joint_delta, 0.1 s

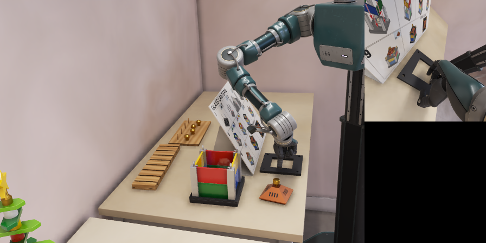R joints 73 12 -117 93 97 -87 -137, 327 -19 35, 0 1 -100, -77 -64 0, 27, tips 16 18 107, 17 77 108, 6 44 74, -10 40 66, -21 39 60. Torso joints 817. Base. Camera 1222 891 714, -45 -81 -36, -85 51 -9

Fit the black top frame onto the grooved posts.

R477493492471484511487501t500499500i500500500m500500500r500500500l500500500 B500500500
